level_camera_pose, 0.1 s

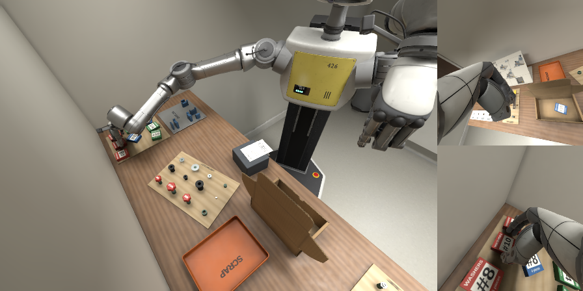R -556 706 679, -17 98 -12, -61 -1 79, 52, tips 13 17 134, 25 85 135, 7 86 136, -11 43 71. L 255 306 259, 0 100 0, 47 0 88, 0, tips 23 -48 86, 18 -52 135, 6 -47 80, -11 -44 72. Base. Camera 748, -6 75 65, 100 8 0
R361677420483598488439499579052t500500500i500500500m500500500r500500500 L564577315500600500547500588000t500500500i500500500m500500500r500500500 B500500500

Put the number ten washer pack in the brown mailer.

R361680420483598488439499579053t500498500i500501500m500499500r500500501
